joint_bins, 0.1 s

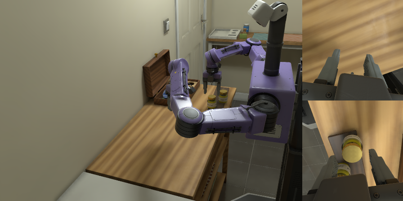R joints 120 78 71 139 -41 -113 11, 339 -245 912, 0 0 -100, 100 -5 0, 63. L joints 94 37 104 109 -47 -119 76, 464 72 972, 13 -10 -99, -61 -80 0, 49. Torso joints 648. Base. Camera 103 1284 1642, 33 -83 -45, -94 -34 -7

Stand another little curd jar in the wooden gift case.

126 129 126 130 121 132 127 171 128 128 128 128 128 128 128 133 128 128 128 128
